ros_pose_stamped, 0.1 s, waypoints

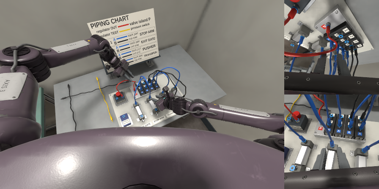R 410 -86 963, 54 45 -71, 64 -77 0, 24. L 542 74 1002, -22 -60 -77, 94 -34 0, 24. Base. Head 0 62. Camera 121 0 1565, 47 0 -88, 0 -100 0
right_pose: {position: {x: 0.4104, y: -0.0860, z: 0.9632}, orientation: {x: -0.870, y: -0.313, z: -0.359, w: 0.128}}
right_gripper: {position: 0.0244}
left_pose: {position: {x: 0.5424, y: 0.0742, z: 1.0022}, orientation: {x: 0.771, y: 0.539, z: -0.277, w: 0.194}}
left_gripper: {position: 0.0245}
base: {forward: 0.0000, left: 0.0000, turn_left: 0.000}
head: {pan: 0.001, tilt: 1.081}

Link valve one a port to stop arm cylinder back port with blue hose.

right_pose: {position: {x: 0.3886, y: -0.1014, z: 0.9907}, orientation: {x: -0.870, y: -0.313, z: -0.359, w: 0.129}}
left_pose: {position: {x: 0.5469, y: 0.1006, z: 1.0497}, orientation: {x: 0.772, y: 0.538, z: -0.279, w: 0.192}}
left_gripper: {position: 0.0275}
base: {forward: 0.0000, left: -0.0001, turn_left: 0.000}
head: {pan: -0.016, tilt: 1.080}
